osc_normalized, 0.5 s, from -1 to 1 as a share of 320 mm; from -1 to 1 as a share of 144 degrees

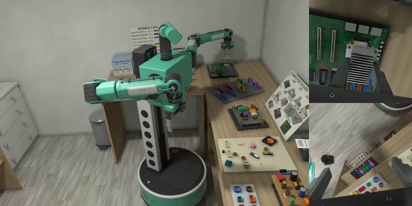R 382 -453 359, 0 0 -100, 0 100 0, 110. L 88 952 132, -1 0 -100, 86 51 -1, 37. Base. Camera 935 -1310 1085, -53 68 -51, 82 56 -11

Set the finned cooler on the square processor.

[0.000, 0.000, 0.000, 0.000, 0.000, 0.000, -1.00, -0.008, 0.004, -0.019, -0.001, -0.004, 0.000, 0.46, 0.000, 0.000, 0.000]
